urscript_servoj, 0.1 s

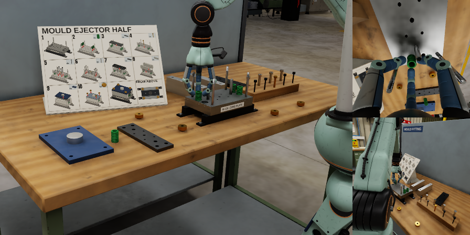R joints -47 33 97 -4 48 -90, 353 381 990, -1 0 -100, -76 65 1, 28, tips 0 -22 146, 20 12 146, -19 11 147. Torso joints 318. Base. Camera -606 1267 1380, 72 -60 -35, -63 -78 4
servoj([-0.8189, 0.5687, 1.6993, -0.0636, 0.8332, -1.5742])
rq_move(204)
set_thumb([0.000, -0.022, 0.146])
set_index([0.020, 0.012, 0.146])
set_middle([-0.019, 0.011, 0.147])
set_torso([0.318])
set_base([0.000, 0.000, 0.0000])

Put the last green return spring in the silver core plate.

servoj([-0.8196, 0.5567, 1.6963, -0.0628, 0.8479, -1.5746])
set_middle([-0.020, 0.011, 0.147])
